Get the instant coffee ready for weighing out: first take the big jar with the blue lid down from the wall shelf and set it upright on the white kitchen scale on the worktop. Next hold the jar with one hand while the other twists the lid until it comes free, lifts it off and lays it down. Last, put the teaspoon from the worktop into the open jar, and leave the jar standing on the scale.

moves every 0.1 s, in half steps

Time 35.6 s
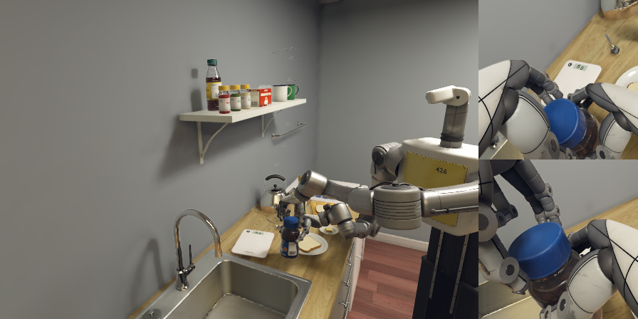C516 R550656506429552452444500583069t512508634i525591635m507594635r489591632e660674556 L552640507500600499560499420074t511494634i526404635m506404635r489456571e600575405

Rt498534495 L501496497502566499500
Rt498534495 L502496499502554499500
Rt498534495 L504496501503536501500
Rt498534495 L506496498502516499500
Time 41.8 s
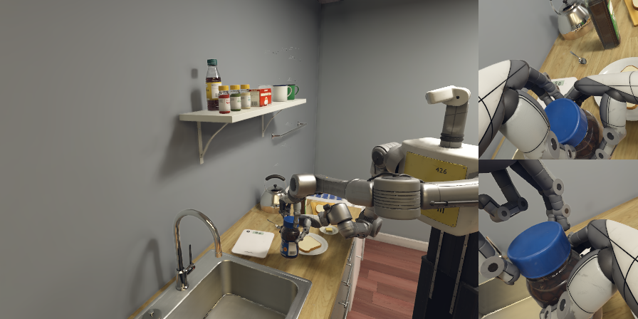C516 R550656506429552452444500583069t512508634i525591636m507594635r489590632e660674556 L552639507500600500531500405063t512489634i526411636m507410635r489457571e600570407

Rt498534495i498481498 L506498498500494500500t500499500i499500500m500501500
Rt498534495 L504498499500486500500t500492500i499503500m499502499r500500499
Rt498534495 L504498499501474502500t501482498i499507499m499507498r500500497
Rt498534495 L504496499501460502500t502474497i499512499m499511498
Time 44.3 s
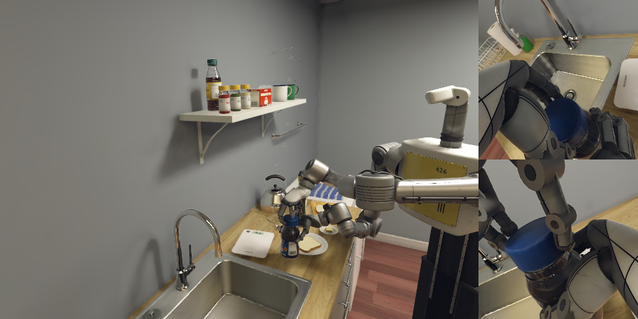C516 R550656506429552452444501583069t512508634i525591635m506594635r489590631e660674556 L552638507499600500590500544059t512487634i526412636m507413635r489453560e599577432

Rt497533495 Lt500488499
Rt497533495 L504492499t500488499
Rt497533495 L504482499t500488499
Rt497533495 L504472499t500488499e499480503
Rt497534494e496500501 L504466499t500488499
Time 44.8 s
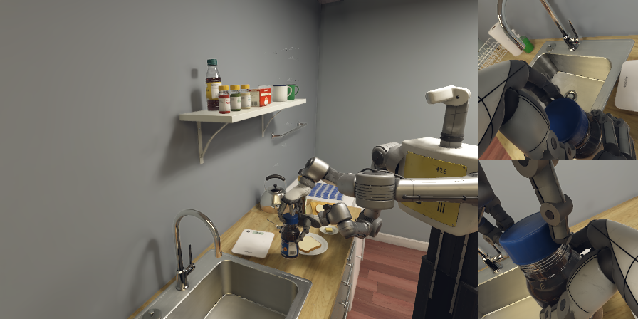C516 R550656506429552452444501583069t512508634i525591635m506594635r489590631e660674556 L552635507499600500590500544059t512487634i526412636m507413635r489453560e599574432

R503496501t497534494 L504466499t500488499
R499496509t497534494 L504472499t500488499
R493494523500498500500t497534494m500489498 L504478492500508500500t500488499
R488496541500494500500t497534495 L505488482500522500500t500489499
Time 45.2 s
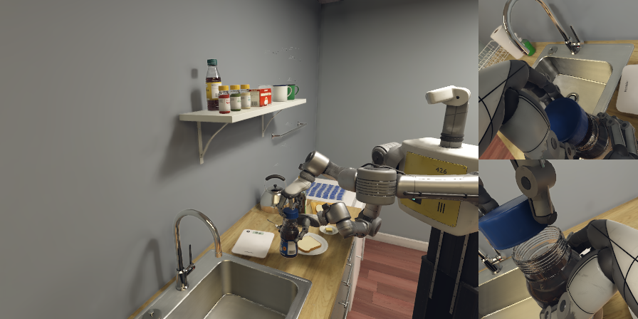C516 R549657508429552452444500583069t512508633i525591635m507593635r489590631e660674558 L552629507500600500591500542058t512487634i526412636m507413635r489453560e599571430

R478496557501492502500t497534495e489482566 L508500472500536500500t500489499e499492442
R465496569501494502500t497534495e481476575 L513516469500544500500t500489499
R454498573502496499500t497534495e475474567 L518544471500542500500t500489499
R444502570502500499500t497534495e470476551 L523574480499536498500t500489499
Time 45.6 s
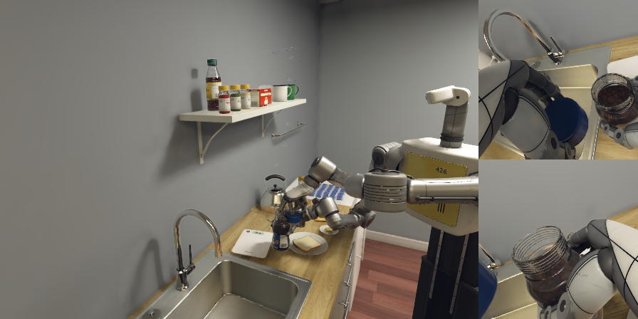C516 R541657522432552448439500580069t512507633i525591635m507593635r489590631e657669572 L553633501499600500599501514058t512487634i526412636m507413635r489453560e599572417

R440504563500504500500t497534495e464482532 L529594491499528498500t500489499
R436504556500508500500t497534495e457488516 L532600496500522500500t500489499
R431504547502510499500t497534495e449492503 L533602498502520499500t500489499
R428506539503512501500t497534495e445494492 L532602496502518499500t500489499
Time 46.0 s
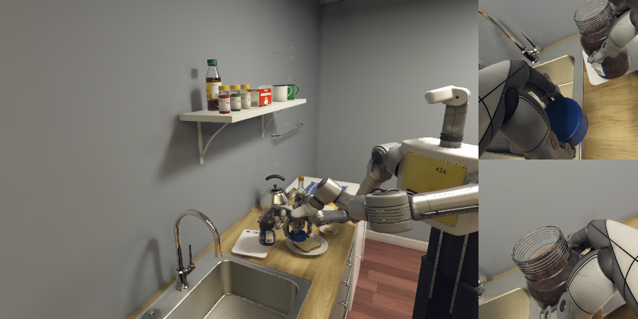C516 R527659534430552451442500582069t512507633i525591635m507593635r489590631e648666577 L559655500500600499600500495058t512487634i526412636m507413635r489453560e599584412

R432508536501514502500t497534495e446496487 L532602496503518501500t500489499
R435508533500512500500t497534495 L530600497501518502500t500489499
R449512526500510500500t497534495 L529594497500518500500t500489499
R473520515t497534495 L525582499502514499500t500489499e514554498
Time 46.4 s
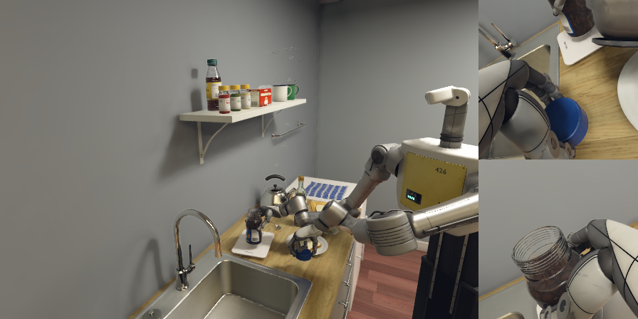C516 R512662542426552456449500586069t512507633i525591635m507593635r489590631e639665575 L565676500500600499598500482058t512487634i526412636m507412635r489453560e602599410

R493520504t497534495 L520566498502510499500t500489499i499506499
R504512499t497534495 L512544498t500489499
R506508498502502499500t497534495 L506530498t500489499
R504506499t497534495r500494499 L504522499t500489499
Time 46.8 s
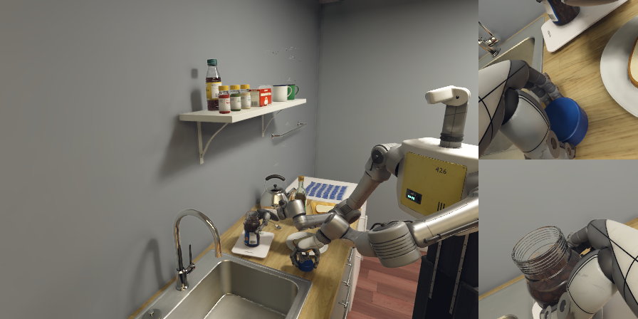C516 R511666543426552457450500587069t512507633i525591635m507593635r489590631e639666573 L567688500500600500597500477058t512487634i526412635m507413635r489453560e604606410

R503504497t497534495 L501514497t500489499
R504500499t497534495 Lt500489499
R504498499t497534495 L504500499t500489499
Rt497534495 Lt500489499
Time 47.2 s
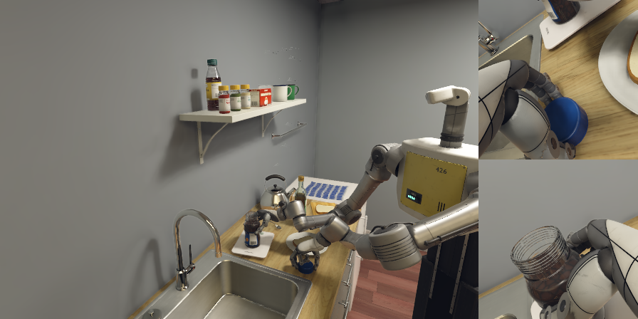C516 R511667542426552458450500587069t512507633i525591635m507593635r489590631e640666572 L567690500500600500597500477058t512487634i526412635m507413635r489453560e605608411

Rt497534495 Lt500489499
Rt497534495 Lt500489499
R502500499t497534495 L501502497t500488499
R504502499t497534495 L501504497t500488499
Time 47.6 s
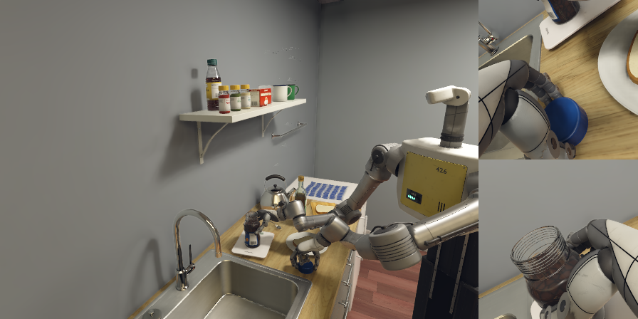C516 R511667542426552458450500587068t512508633i525591635m507593635r489590631e639666573 L567690500500600500597500477058t512487634i526412635m507413635r489453560e605608411

R504502499t497534495 Lt500488499
Rt497534495 Lt500488499
Rt497534495 L502504499t500488499
Rt497534495 Lt500488499
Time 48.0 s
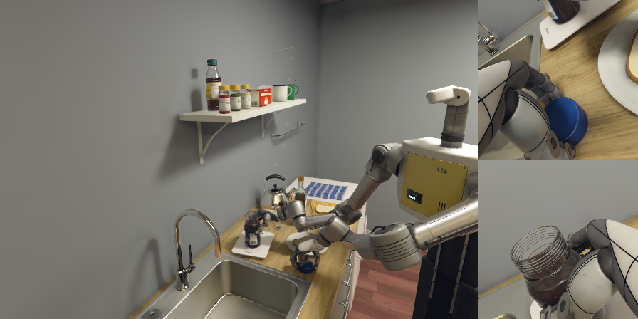C516 R511667543426552458450500587068t512508633i525591635m507593635r489590631e640666572 L567690500500600500597500477058t512487634i526412635m507413635r489453560e605608411

Rt497534495 Lt500488499
Rt497534495 Lt500488499
R501504497t498517499i499491500m500494500r500497500 Lt500494500i499503500m500502500
Rt500501500i500499500m500499500r500499500 Lt500501500i500501500m500501500
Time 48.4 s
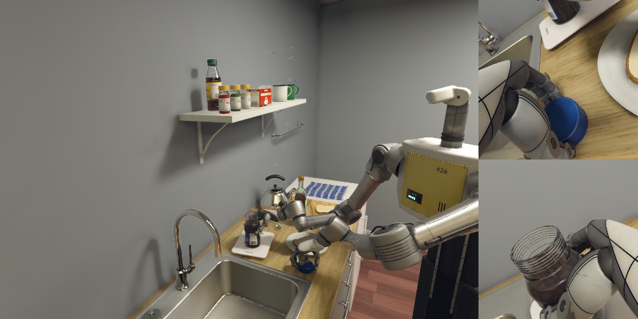C516 R511667543426552458450500587069t512508633i525591635m507593635r489590631e640666572 L567690500500600500597500477059t512487634i526412635m507412635r489453560e605608411

R501502497t500499500i500501500m500501500r500501500 L501502497i500499500m500499500
L501500497
R501500497t500499500i500501500m500501500r500501500 Lt500501500i500498500m500498500
R504496499m500501500r500502500 L503496497m500498500
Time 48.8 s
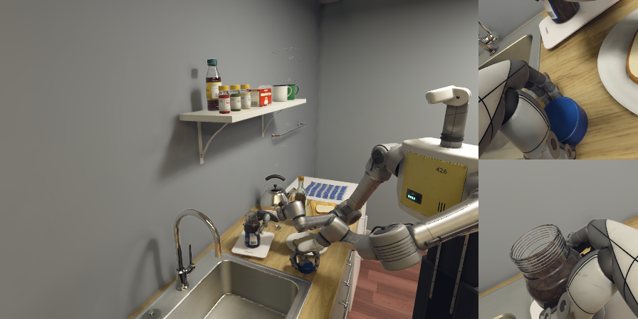C516 R511668542426552458450500587072t511505633i526593635m507595635r489591631e640666572 L567690500500600500597500477062t512489634i526411635m507411635r489453560e605609411

R504494499t499496500i500505500m500505500r500505500 L503482497t499505500i500495500m500495500e494482500
Rt499493500i499508500m500508500r500509500 L503456497t499507500i500492500m500492500r500502505
R516492505t499492500i499510500m500510500r500511500 L504438486t498509500i500490500m500489500r500503507
R540490521t499494500i499508500m500508500r500510500e531496526 L503430468t499507500i500492500r500503507
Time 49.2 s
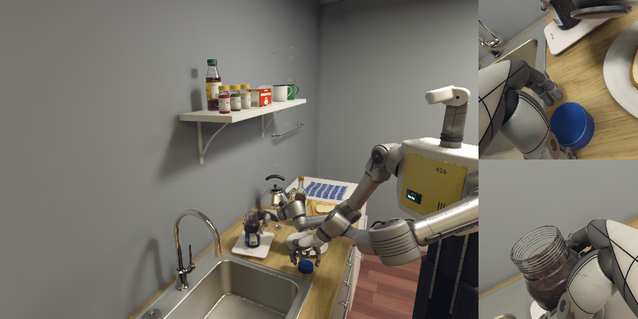C516 R512667543426552458450500587087t510499633i525601636m507602635r489600631e641667573 L567683499500600500597500477076t511495634i526403635m507403635r489455564e603603408

R563486533i500505500e552492538 L504432446r500501506
R573480538m500501500e564490543 L504436432
R573472538e559488542 L503442422r500500503
R565464534e550486541 L502446420
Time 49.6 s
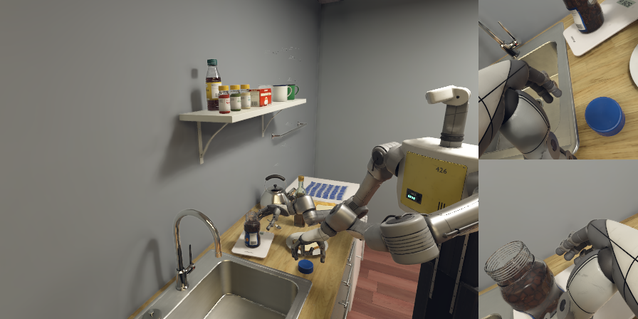C516 R526663551426552458450500587094t510496633i525606636m507607635r489606631e654664582 L567669485500600501597501477085t510500634i526398635m507399635r489456570e604592394

R544468522e532488530 L503448422
R520484511 L502448426
L503456436e521450445
R502498499 L503464449e519462459
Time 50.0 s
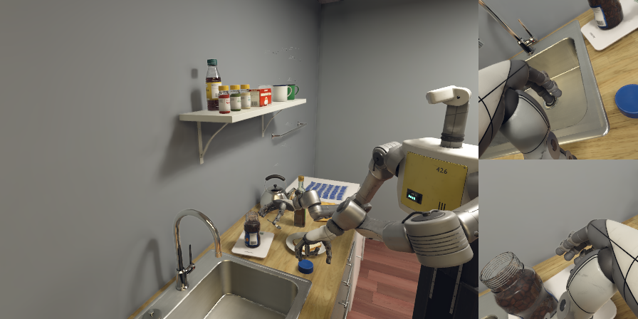C516 R531659554426552458450500587094t510496633i525606636m507606635r489606631e658663586 L568659470500600501597500477085t510500634i526398635m507399635r489457571e609582379

Re497500499 L503476468e513476475
hold
hold
hold
